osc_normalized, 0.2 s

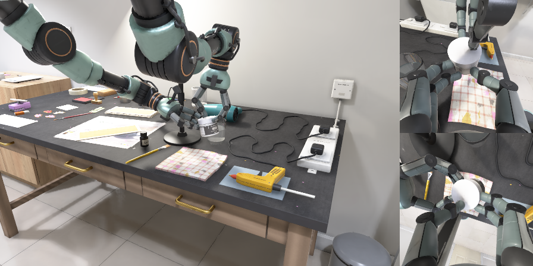R 551 -117 143, -9 16 -98, 30 -94 -19, 21, tips 0 -11 138, 12 31 145, -12 22 144. L 550 -82 104, 8 -92 -39, -99 -12 8, 21, tips 0 15 140, 12 -29 144, -12 -16 142. Camera -186 -492 406, 82 45 -36, 48 -88 0

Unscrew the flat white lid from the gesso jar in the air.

[-0.003, 0.001, 0.002, 0.061, -0.125, 0.660, 1.00, 0.000, -0.005, 0.006, 0.000, 0.020, 0.013, 0.000, 0.000, 0.000, 0.000, 0.000, 0.000, 0.000, 0.000, 0.000, 0.73, 0.000, 0.043, 0.017, 0.000, -0.070, 0.025, 0.000, -0.053, 0.018]
